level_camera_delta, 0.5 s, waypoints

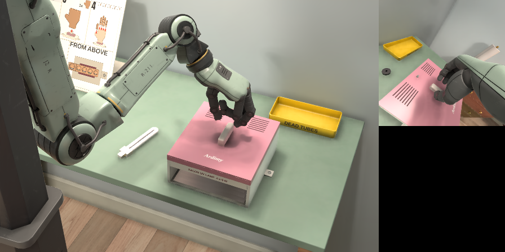R 107 866 1083, 1 100 1, 96 -1 -29, 31, tips 20 31 149, 31 81 150, 8 82 150, -13 48 79. Base. Camera 1017, 1 64 77, 100 -1 0

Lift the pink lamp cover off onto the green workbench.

R495511483499512501500t500500500m500501500r500501499 B500500500
